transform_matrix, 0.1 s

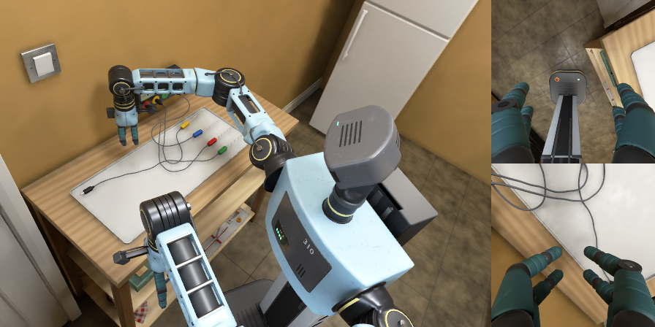R 379 -578 122, -5 0 -100, 16 99 -1, 28, tips 19 -22 131, 19 22 131, -19 22 131, -19 -22 131. L 407 -60 231, 0 0 -100, 0 -100 0, 112, tips 19 66 131, 19 -66 131, -19 -66 131, -19 66 131. Base. Camera 496 238 948, -40 -55 -74, -90 40 19
right matrix: -0.986 0.162 -0.048 0.379 0.162 0.987 0.001 -0.578 0.047 -0.007 -0.999 0.122; gripper: 0.028; thumb: 0.019 -0.022 0.131; index: 0.019 0.022 0.131; middle: -0.019 0.022 0.131; ring: -0.019 -0.022 0.131
left matrix: 1.000 -0.001 -0.001 0.407 -0.001 -1.000 0.002 -0.060 -0.001 -0.002 -1.000 0.231; gripper: 0.112; thumb: 0.019 0.066 0.131; index: 0.019 -0.066 0.131; middle: -0.019 -0.066 0.131; ring: -0.019 0.066 0.131
base: 0.000 0.000 0.000

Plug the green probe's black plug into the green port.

right matrix: -0.998 -0.029 -0.049 0.415 -0.029 1.000 -0.007 -0.556 0.049 -0.006 -0.999 0.112; thumb: 0.019 -0.021 0.131
left matrix: 1.000 0.000 -0.001 0.407 0.000 -1.000 0.001 -0.059 -0.001 -0.001 -1.000 0.231
